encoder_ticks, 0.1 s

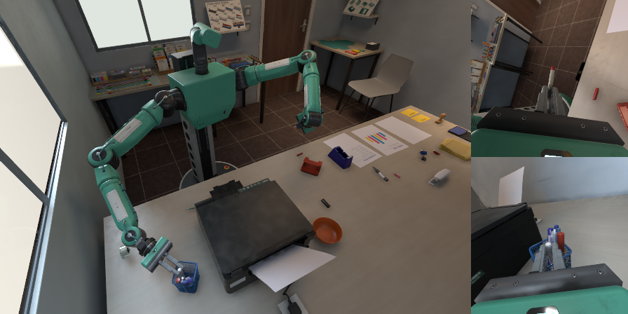R joints 55 69 -74 69 4 24 78, 741 -560 115, 89 39 -26, 38 -92 -7, 12. L joints 116 40 -134 96 -63 112 -56, 483 366 213, -64 42 -65, 71 0 -70, 8. Torso joints 579. Base. Camera 1121 -571 927, -60 44 -67, 61 80 -2
2676,2831,1204,2833,2088,2316,2933,12,3363,2508,528,3145,1333,3319,1407,8,579,0,0,2048

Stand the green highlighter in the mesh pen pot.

2672,2830,1209,2833,2091,2316,2928,10,3363,2508,528,3145,1333,3319,1407,8,579,0,0,2048
